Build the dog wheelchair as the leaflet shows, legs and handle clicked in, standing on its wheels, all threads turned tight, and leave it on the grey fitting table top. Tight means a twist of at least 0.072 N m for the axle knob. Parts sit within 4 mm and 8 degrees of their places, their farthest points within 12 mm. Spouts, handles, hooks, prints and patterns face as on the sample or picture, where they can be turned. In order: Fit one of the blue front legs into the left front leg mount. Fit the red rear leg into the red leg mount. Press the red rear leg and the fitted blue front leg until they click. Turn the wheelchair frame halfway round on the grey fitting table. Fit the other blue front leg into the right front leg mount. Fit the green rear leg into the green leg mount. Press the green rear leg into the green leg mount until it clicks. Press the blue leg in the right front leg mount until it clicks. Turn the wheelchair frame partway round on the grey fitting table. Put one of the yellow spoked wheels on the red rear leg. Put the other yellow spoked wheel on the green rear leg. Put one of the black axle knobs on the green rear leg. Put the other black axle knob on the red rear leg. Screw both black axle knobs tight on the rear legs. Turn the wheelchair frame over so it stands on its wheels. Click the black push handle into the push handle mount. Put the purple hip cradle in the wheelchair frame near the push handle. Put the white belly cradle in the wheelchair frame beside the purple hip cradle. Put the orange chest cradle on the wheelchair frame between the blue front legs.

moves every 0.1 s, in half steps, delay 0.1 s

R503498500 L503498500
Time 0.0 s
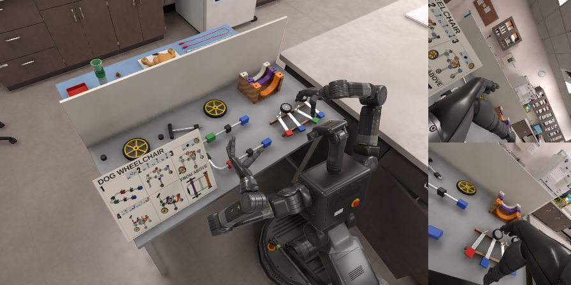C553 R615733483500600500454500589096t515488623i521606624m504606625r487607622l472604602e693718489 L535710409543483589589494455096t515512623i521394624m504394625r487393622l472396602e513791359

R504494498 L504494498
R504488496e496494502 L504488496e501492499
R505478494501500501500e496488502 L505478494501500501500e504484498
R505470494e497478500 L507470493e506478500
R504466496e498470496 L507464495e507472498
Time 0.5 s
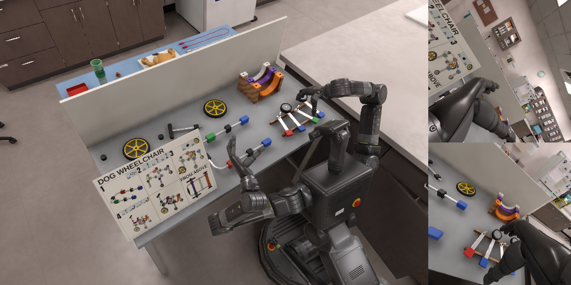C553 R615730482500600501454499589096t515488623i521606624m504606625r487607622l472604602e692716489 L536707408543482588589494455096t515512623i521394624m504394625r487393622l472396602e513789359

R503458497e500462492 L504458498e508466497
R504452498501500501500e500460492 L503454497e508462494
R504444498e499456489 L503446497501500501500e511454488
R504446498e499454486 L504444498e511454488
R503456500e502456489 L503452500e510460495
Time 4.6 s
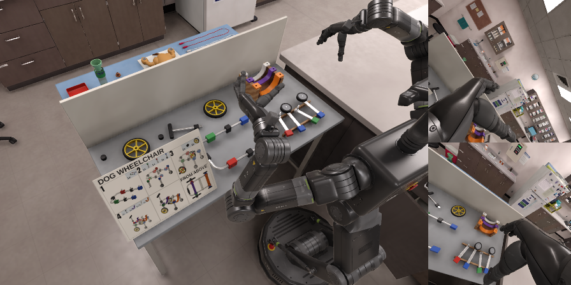C553 R615653483500600500454500589096t515488623i521606624m504606625r487607622l472604602e695641475 L535630409543482588589493455096t515512623i521394624m504394625r487393622l472396602e525714349

Lr500503501
Li501500500m501500500r500525500l501510505
Li502500500m502500500r501555484l504540505
Lr502560458l507562484
Li502500500r503540446l506553457
Lr501514460l503526455
Lr501502483l500504471
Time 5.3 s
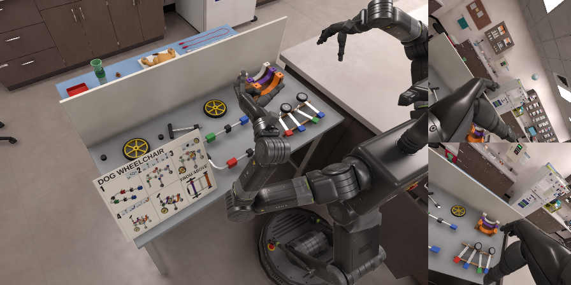C553 R614653483500600500454500589096t515488623i521606624m504606625r487607622l472604602e695641475 L535630408543482588589493455096t515512623i523395624m506394625r489458584l478457589e525714349

Lr500500495l500500493
Ll501500498
Rr500498500 Ll501500498
Ri501500500m501500500r500475500l501490505 Ll501500498
Ri502500500m502500500r501445484l504460505
Rr502440459l507438484 Ll500499499
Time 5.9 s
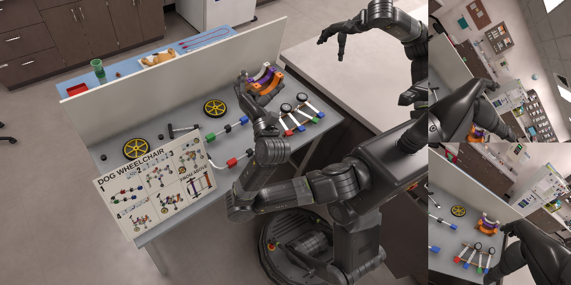C553 R614653483500600500454500589096t515488623i521606624m504606625r487601622l472603603e695641475 L535630408543482588589493455096t515512623i524395624m506394625r490460566l479462560e525714349

Ri502500500r503460446l506447457
Rr501486460l503474455
Rr501498482l500496471
Rr500500495l500500493
R503502500499502501500t500503501i500494501m500497500l501500496
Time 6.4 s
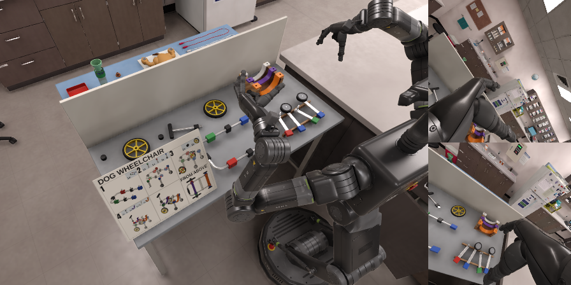C553 R614653483500600500454500589096t515488623i524605624m506606625r490540567l478539562e695641475 L535630408543482588589493455096t515512623i524395624m506394625r490460566l479461559e525714349

R504518504499506501500t500509501i500488501m500491500e508498500
R505538510497514503500t500511501i500486501m500488500e516498501
R505562515496524504500t500511500i500488500m500488500e515512508
R504582520495530506500t500511500i500489500m500488500e509526517
R504590522493534507500t500513500i500489500m500488500
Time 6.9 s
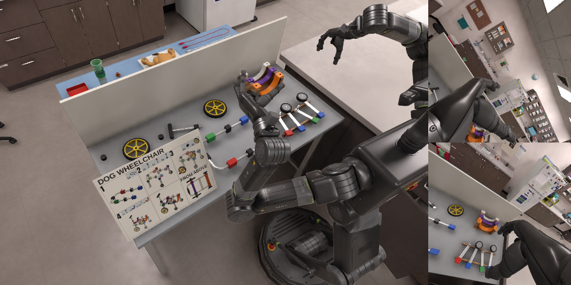C553 R615661484498600499464501593079t515499624i524591626m506595625r490540566l479539560e698641476 L535630408543482588589493455096t515512623i524395624m506394625r490460566l479461559e525714349

R505584521493536510500t500514500i500489500m501488500
R508576521493536510500t500512500i500488500m501488500
R509570519493534510500t500511500i500489500m500488500
R508564518492534512500t500510500i500494500m500489500
R509556517492534512500t500508500i500496500m500495500
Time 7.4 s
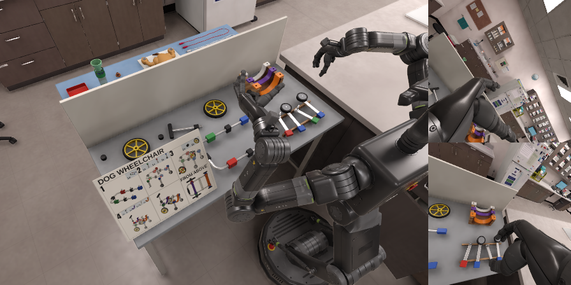C553 R615683490488599494495505600043t515517624i524573626m507576625r490540566l479539560e699650481 L535630409543482588589493455096t515512623i524395624m506394625r490460566l479461559e525714349

R511552515491536510500t500503500m500496500
R509548514491536510500t500499500m500499500
R509544514492534512500t500505499i500496499m500495499r500500499l500501499
R509542514492534512500t500501500i500500499m500499500r500500501l500501500
R510538512492534512500r500500501
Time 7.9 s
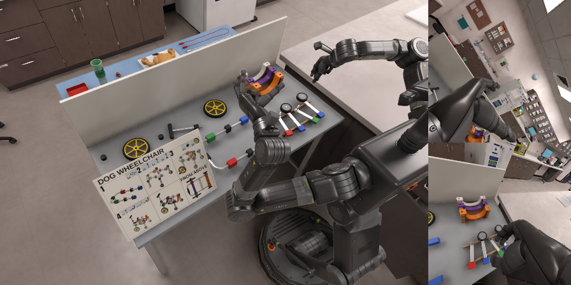C553 R616697494476597492526514596031t515523624i524569625m506569625r490540566l479539559e699657485 L535630409543482588589493455096t515512623i524395624m506394625r490460566l479461559e525714349

R509534511492534512500i500502500m500502500r500500501
R510532509492534512500i500501501m500501500
R510532509492534512500
R509530508492534512500
R509528508491536510500
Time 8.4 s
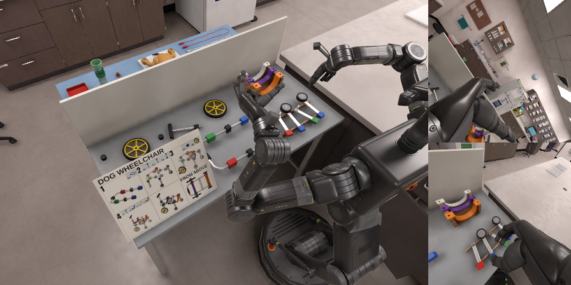C553 R618708497462592495554527580030t515524624i524569626m506569625r490540567l479540560e700665487 L535630409543482588589493455096t515512623i524395624m506394625r490460566l479461559e525714349

R509526508491534510500
R509524505492534512500
R509524505492534512500
R509522505491534510500
R507522504491534510500
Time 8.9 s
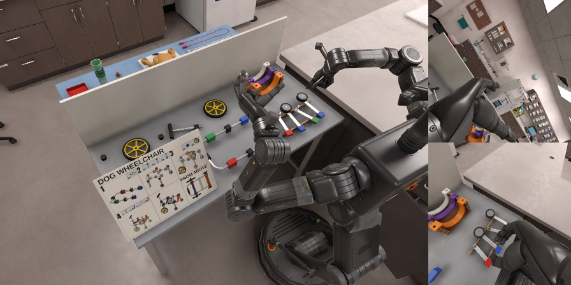C553 R619715499453588501572538559030t515524624i524569626m506569625r490540567l479540560e700669488 L535630409543482588589493455096t515512623i524395624m506394625r490460566l479461559e525714349

R507522504491536510500
R507522504491536510500
R507520504491534510500
R509518502492534509500
R507518501492534509500
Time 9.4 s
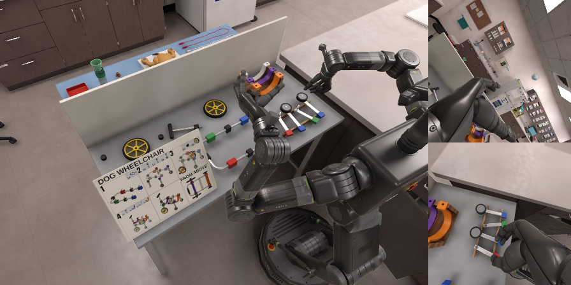C553 R620721501447584510582549529030t515524624i524569626m506569625r490540567l479540560e701674489 L535630409543482588589493455096t515512623i524395624m506394625r490460566l479461559e525714349

R506518503492536509500
R506520503492536509500e501510501
R504518501490534508500e501510501
R506518500489534509500e501512501
R506518500490536508500
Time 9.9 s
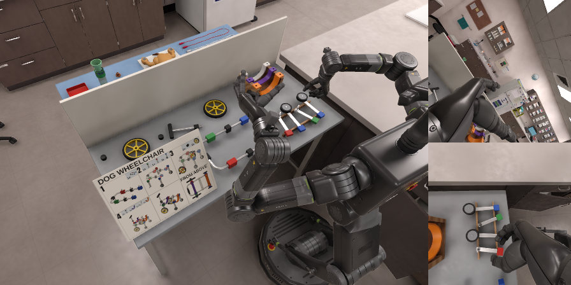C553 R620726502445581522582557494030t515524624i524569626m506569625r490540567l479540560e701678490 L535630409543482588589493455096t515512623i524395624m506394625r490460566l479461559e525714349

R506518500490536508500
R503518500490534508500
R504518501490534508500
R504518498489536506500
R504518498489536506500
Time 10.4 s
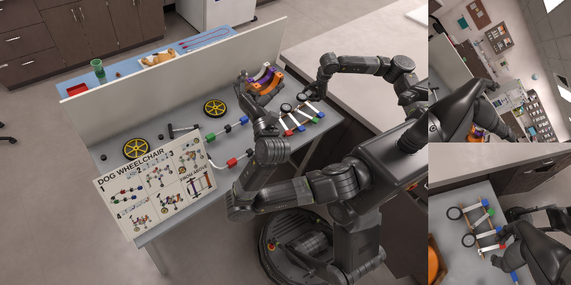C553 R621731502448580531573560466030t515524624i524569626m506569625r490540567l479540560e702681490 L535630409543482588589493455096t515512623i524395624m506394625r490460566l479461559e525714349

R503518500490534505500
R503518500490534505500
R501518499490536505500
R503518500489536506500
R503518500489534506500
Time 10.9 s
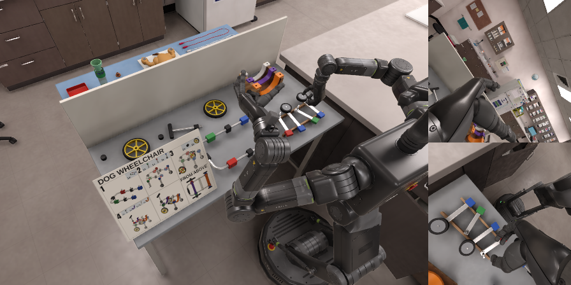C553 R621737503457581539554558439030t515524624i524569626m506569625r490540567l479540560e702685490 L535630409543482588589493455096t515512623i524395624m506394625r490460566l479461559e525714349

R503518500489534503500
R501520499489534503500
R501518499489534503500e504524498
R501520499489536503500
R500520500489536503500
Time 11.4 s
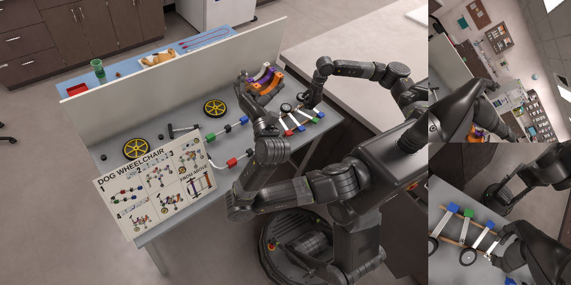C553 R622742503467584543529552420030t515524624i524569626m506569625r490540567l479540560e702690490 L535630409543482588589493455096t515512623i524395624m506394625r490460566l479461559e526714349

R501520499486534503500
R501518499486534503500
R501518501487534502500
R500518500487536502500
R500520500487536502500
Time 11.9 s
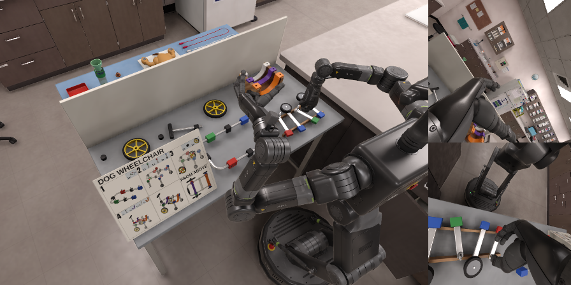C553 R622748503480589541499542409030t515524624i524569626m506569625r490540567l479540560e703695490 L535630409543482588589493455096t515512623i524395624m506394625r490460566l479461559e526714349

R499520501487534502500
R500520500487534502500
R500520500486534503500
R500518503486534503500
R500518503487530502500
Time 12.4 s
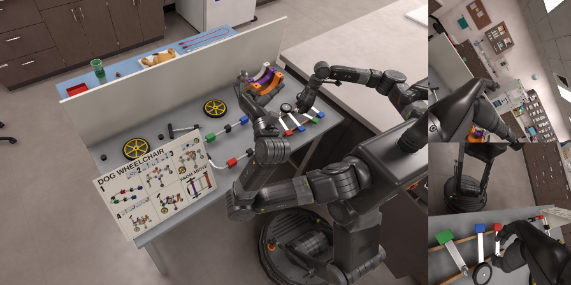C553 R621754503491593535469530410030t515524624i524569626m506569625r490540567l479540560e704700489 L535630409543482588589493455096t515512623i524395624m506394625r490460566l479461559e526714349

R501510501493518502500
hold
hold
R501498499500500500500
hold
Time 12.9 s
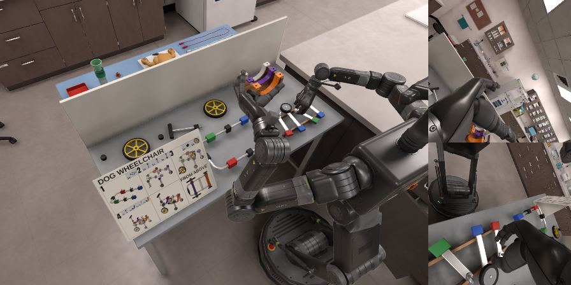C553 R621757503495595530456524414030t515524624i524569626m506569625r490540567l479540560e704702489 L535630409543482588589493455096t515512623i524395624m506394625r490460566l479461559e526714349

R503500500499504501500
R501506501493516502500
R501516501487528502500
R500520503485532502500
R500520503485534502500
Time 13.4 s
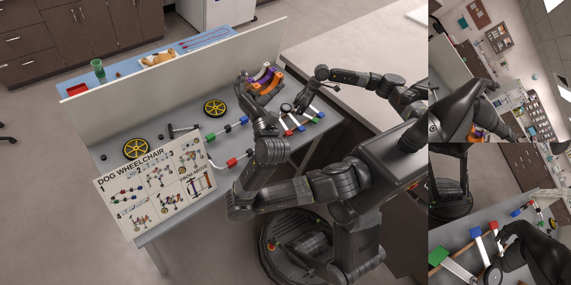C553 R621760503498597524443519420030t515524624i524569626m506569625r490540567l479540560e705703488 L535630409543482588589493455096t515512623i524395624m506394625r490460566l479461559e526714349

R500518503485534502500
R500518503485534502500
R502518504485534502500
R502518504486532503500
R502518504485532505500
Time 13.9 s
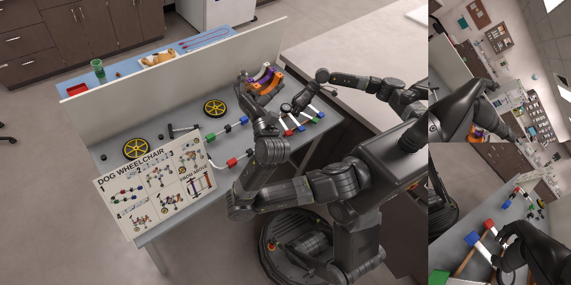C553 R620765504502600510421507439030t515524624i524569626m506569625r490540567l479540560e707707487 L535630409543482588589493455096t515512623i524395624m506394625r490460566l479461559e526715349

R502514504487530505500
R502510504490522505500
R501506501493514502500
hold
hold
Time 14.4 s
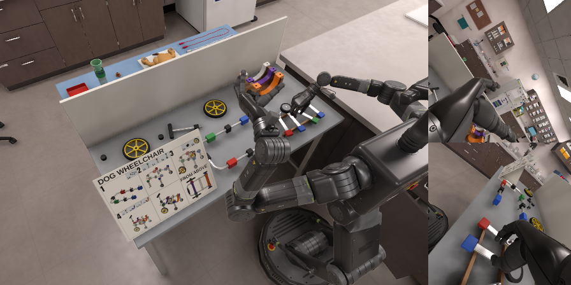C553 R620768504500600500410500457030t515524624i524569626m506569625r490540567l479540560e710711486 L535630409543482588589493455096t515512623i524395624m506394625r490460566l479461559e526715349

hold
hold
R504498498
hold
R504496498
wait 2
R503502500
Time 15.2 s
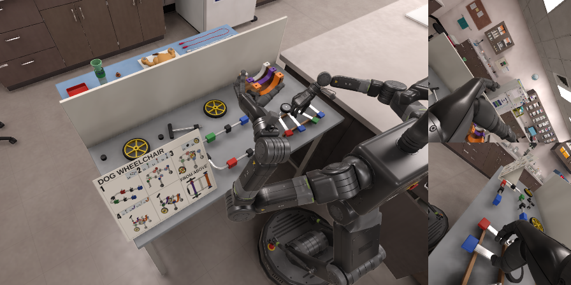C553 R620768504500600500410500457030t515524624i524569626m506569625r490540567l479540560e710711486 L535630409543482588589493455096t515512623i524395624m506394625r490460566l479461559e526715349

R504512501
R504526501
R504538501
R504546501
R501542501
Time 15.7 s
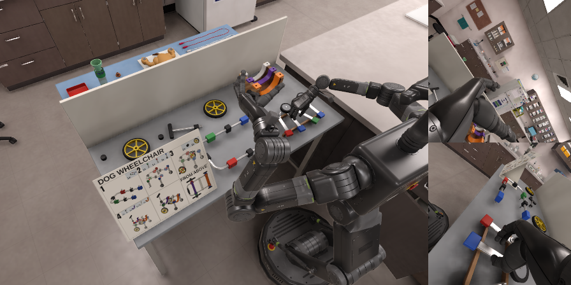C553 R621775505500600500410500457030t515524624i524569626m506569625r490540567l479540560e710713485 L535630409543482588589493455096t515512623i524395624m506394625r490460566l479461559e526715349

R500532500501500501500
R501526499
R504522498
R503510500
R503502500
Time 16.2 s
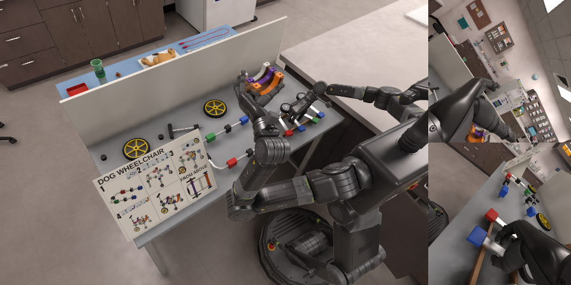C553 R621783505500600500410500457030t515524624i524569626m506569625r490540567l479540560e708717484 L535630409543482588589493455096t515512623i524395624m506394625r490460566l479461559e526715349

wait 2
Rt500505500i500494500m500495500
hold
Rt500505500i500494500m500495500
Rt500505500i500494500m500495500
Ri500494500m500495500
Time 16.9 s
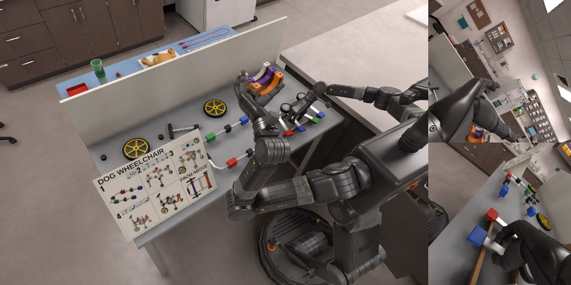C553 R620783505500600500410500457020t515529624i524564626m506564625r490540567l479540560e708718484 L535630409543482588589493455096t515512623i524395624m506394625r490460566l479461559e526715349

Rt500499500i500498500m500495500
Rt501511497i499494498m500496498r500500498l500500499
Rt502524491i498489495m499492495r500500497l500500497
Rt504533486i497485494m499488493
Rr500500497
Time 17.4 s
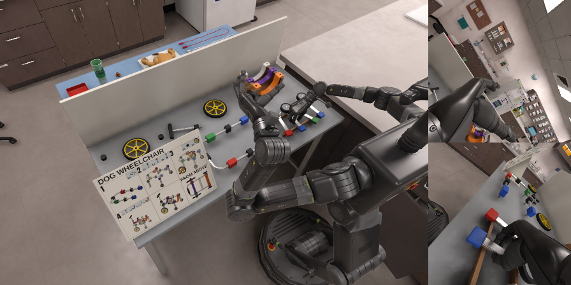C553 R621783505500600500410500457016t515530624i524560626m507561625r490540565l479540559e708718484 L535630409543482588589493455096t515512623i524395624m506394625r490460566l479461559e526715349

Rt504530488i497484494m499486494r500500497l501501498
Rl501501498
Rr500500497l501501498
hold
Rr500501497l500500498
R501496499 L510500504500502503500t500495501i500508501m500506500
